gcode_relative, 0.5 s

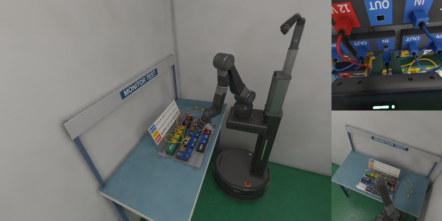R 373 318 75, 50 1 -87, -1 100 0, 17. Base. Camera 39 1271 920, 45 -72 -52, -88 -45 -13

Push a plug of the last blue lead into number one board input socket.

G91 G1 X-0.4 Y0.0 Z-4.0 A0.0 B0.0 C0.0 S0.0
